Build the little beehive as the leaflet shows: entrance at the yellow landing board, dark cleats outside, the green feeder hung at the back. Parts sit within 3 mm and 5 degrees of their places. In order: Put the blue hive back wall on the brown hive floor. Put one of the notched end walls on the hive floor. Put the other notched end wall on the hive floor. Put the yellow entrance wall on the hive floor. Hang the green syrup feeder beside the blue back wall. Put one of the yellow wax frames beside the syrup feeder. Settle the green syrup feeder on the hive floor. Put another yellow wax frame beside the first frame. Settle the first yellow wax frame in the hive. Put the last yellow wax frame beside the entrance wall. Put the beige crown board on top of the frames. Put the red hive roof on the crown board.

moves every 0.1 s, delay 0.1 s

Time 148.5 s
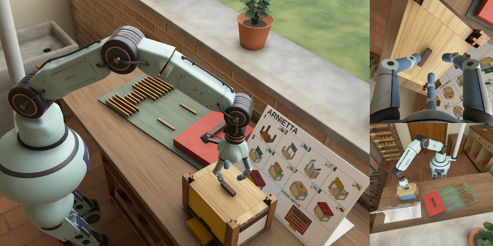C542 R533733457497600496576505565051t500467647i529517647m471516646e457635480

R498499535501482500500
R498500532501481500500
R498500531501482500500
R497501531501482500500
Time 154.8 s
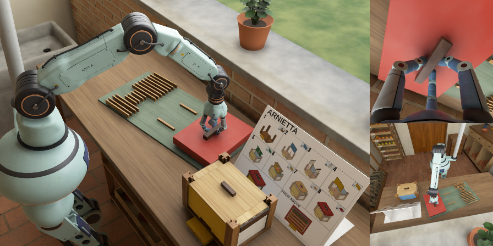C542 R528765538501600501428500569025t500481648i517513646m483513646e462648518

R500474500
R500466500
R500457499
R499450496
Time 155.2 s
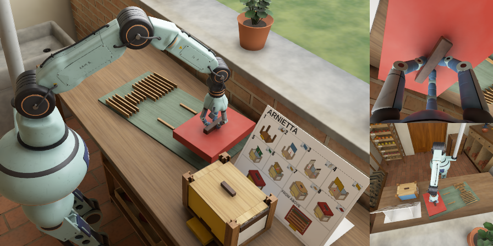C542 R528753538501600501428500569025t500481648i517513646m483513646e458640517

R497446492
R495449487500501501500
R493455479500504501500
R490464471500508500500
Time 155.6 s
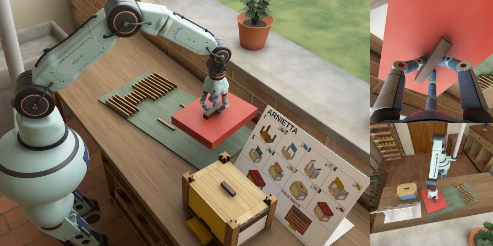C542 R526731534501600501429500570025t500481648i517513646m483513646e450627513

R489477468500513500500
R489490470500516501500
R490497471499518501500
R490499471499519500500
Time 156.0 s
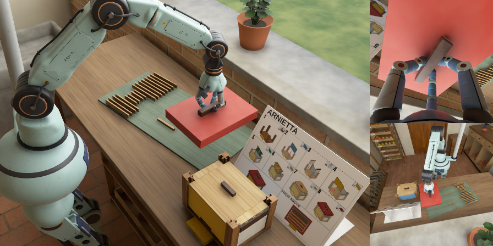C542 R521723521501600501444499583025t500481648i517513646m483513646e444620506

R490499472500518500500
R490499471500518500500
R490499471499519501500
R491499471499519501500
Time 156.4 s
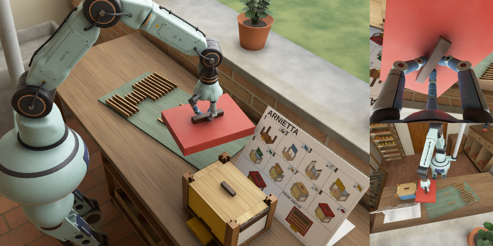C542 R517723508501600501470500595025t500481648i518512646m484513646e441617501

R493498471500518500500
R494499470500518500500
R495499470499519501500
R498498470499519500500
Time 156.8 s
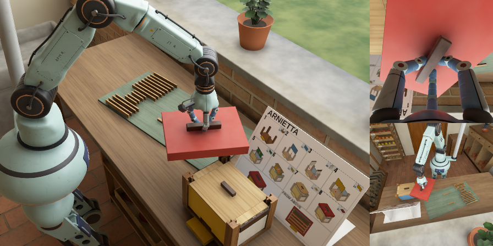C542 R514723495501600501497499600025t500481648i517512646m484513646e440615496

R500499470499518500500
R501499470500518500500
R503499469500519500500
R506499469499519500500
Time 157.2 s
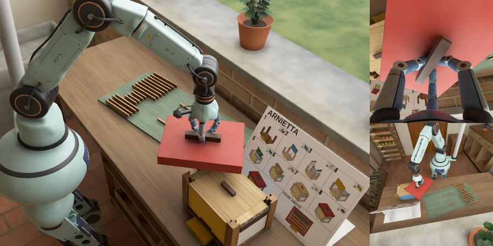C542 R514723482501600500525499597025t500481648i517512646m484513646e440615490

R508499471499518500500
R509499472500518500500
R511499473500518500500
R513500473500518500500
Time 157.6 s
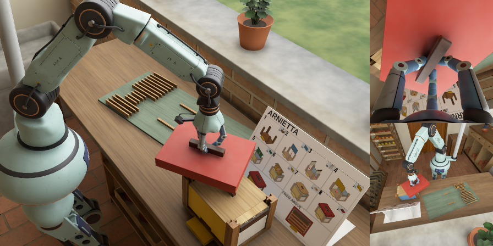C542 R517723470501600500550500586025t500481648i517512646m484513646e443619485

R515499473499519500500
R516499474499518500500
R520499473500518500500
R523500472500516500500
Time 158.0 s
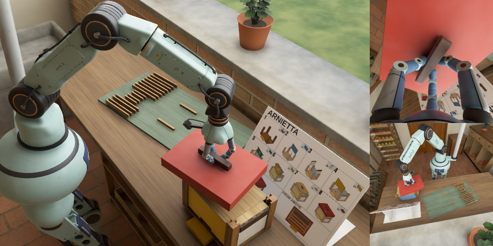C542 R524723458500600499572500569025t500481648i517512646m484513646e449625479

R523501473500511500500
R520502478499505499500
R512503488
R504504497
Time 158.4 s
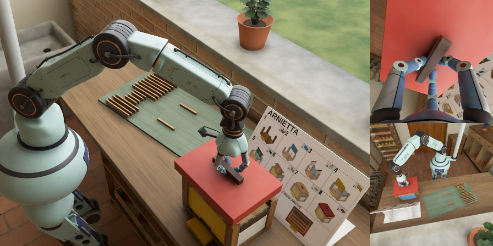C542 R533724447500600499581500558025t500481648i517512646m484513646e455634474

R500502500500500500500
hold
R500499500
hold
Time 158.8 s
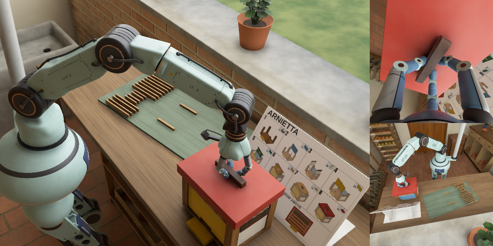C542 R533725447500600499581500558025t500481648i517512646m484513646e455635473

hold
hold
R500502500
R500504501499501500500
R500505501499502500500
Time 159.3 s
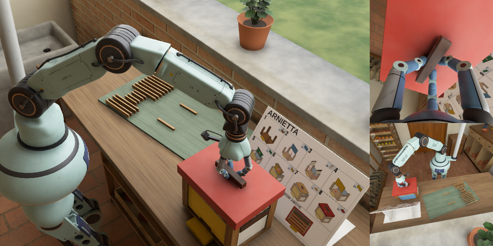C542 R533726447500600499582501558025t500481648i517512646m484513646e455635473

R500504501
R499504501499501500500
R499504501499501500500
R500504501499501500500
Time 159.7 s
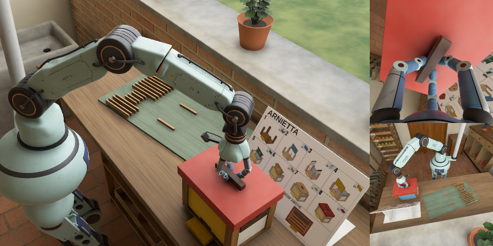C542 R533728447500600497583501556025t500481648i517512646m484513646e456636474

R500504501
R500504500
R500504500
R500504500
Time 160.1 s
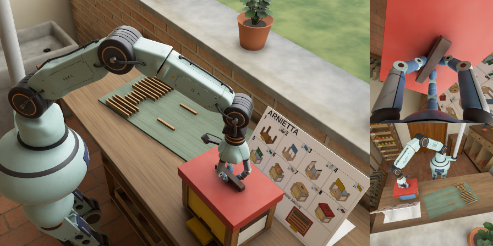C542 R533730448500600497583502556025t500481648i517512646m484513646e456636474

R500503500
hold
hold
hold
R499504500
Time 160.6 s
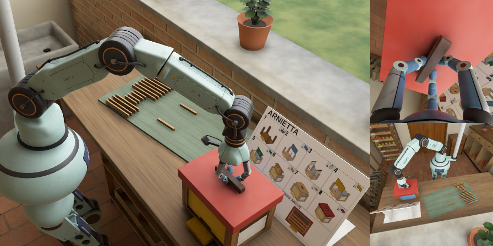C542 R533732448500600497583502556025t500481648i517512646m484513646e457637474

R500510500
R500511500
R500508500
R500505500500501499500
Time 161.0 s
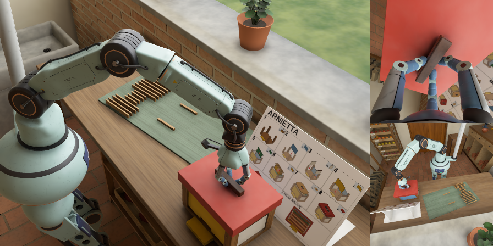C542 R533736447500600497583502556025t500481648i517512646m484513646e458639474

R500503500
hold
hold
Rt500495500i510505500m490506500
Rt500487498i510506499m490506499
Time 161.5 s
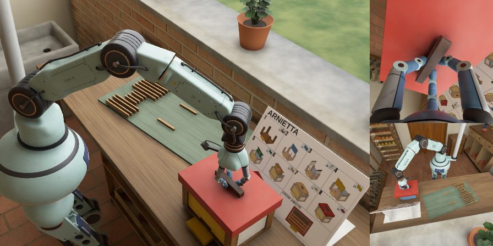C542 R534737447501600497584501555026t500481648i518513646m484514646e458639473

Rt500489496i509505498m491505498
Rt500488496i510506498m489506498
R500501500t500496500i511505500m489505500
Rt500500502i508503502m491502502
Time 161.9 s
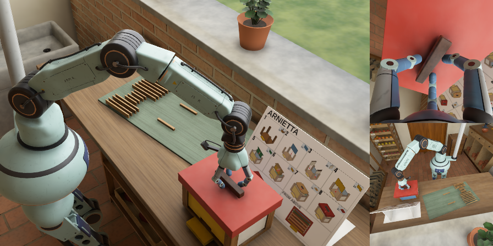C542 R534737447501600497584501555054t500467644i531519644m470521645e458639473

Rt500504502i504501502m496500502
Rt500504501m499498501
hold
Ri499499500
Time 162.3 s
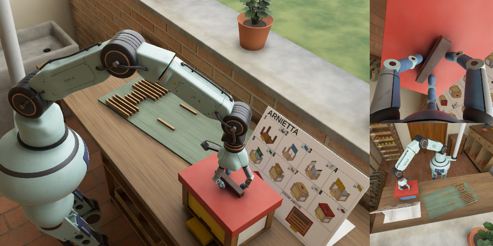C542 R534737447501600497584501555056t500471647i534520646m466520646e458639473

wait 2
R500493500t500482500i506503500m494503500
R500486500t500476500i511506500m489506500
R500478500498500497500
R499474500497499494500m493504500
